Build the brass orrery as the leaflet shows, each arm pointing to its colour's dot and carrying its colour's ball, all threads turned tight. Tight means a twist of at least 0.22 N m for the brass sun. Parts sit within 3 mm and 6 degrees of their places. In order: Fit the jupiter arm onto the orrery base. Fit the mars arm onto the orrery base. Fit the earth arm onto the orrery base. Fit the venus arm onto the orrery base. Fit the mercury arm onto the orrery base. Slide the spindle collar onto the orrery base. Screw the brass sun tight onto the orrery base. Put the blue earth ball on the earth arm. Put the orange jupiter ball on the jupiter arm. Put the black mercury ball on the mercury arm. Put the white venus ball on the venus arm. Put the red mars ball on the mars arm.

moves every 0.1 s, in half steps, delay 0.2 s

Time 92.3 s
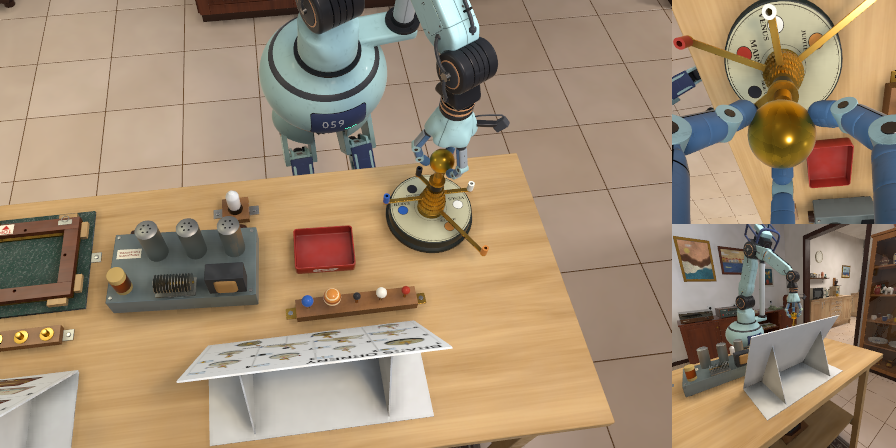C558 R555730429500600500431500428044t500469646i525514645m473514645e514620489

R497500500499602502500
R499500502500602500500
R500500500500602500500
R500500500499598502500
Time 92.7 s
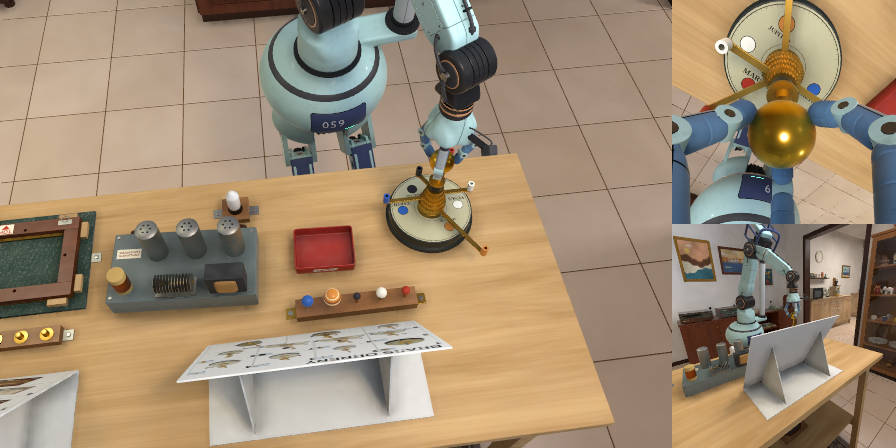C558 R555730429500600500400500497044t500469646i525514645m473514646e514620489

R500500500499582502500
R500500500500560500500
R500500500500534500500
Rt500515495m519490492
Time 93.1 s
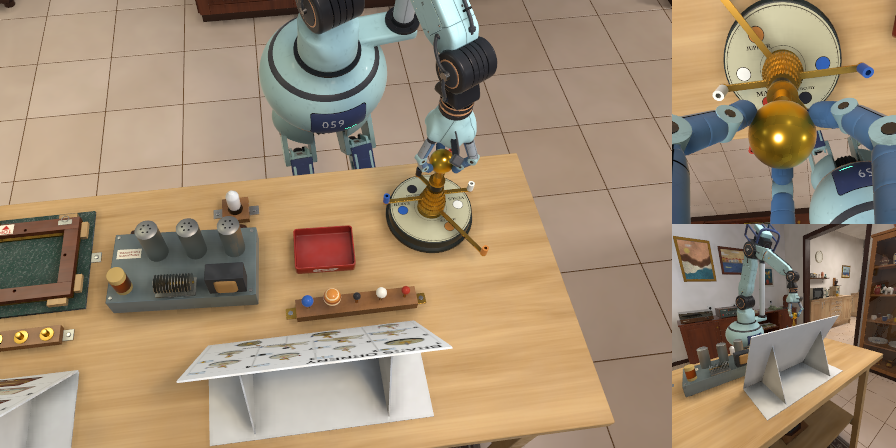C558 R555730429500600500420500561044t500469646i525515645m473514646e514620489

hold
hold
R500498500t500507498i491495497m510494497
Rt500499500i500499500m500499500
Rt500498500i502501500m498501500
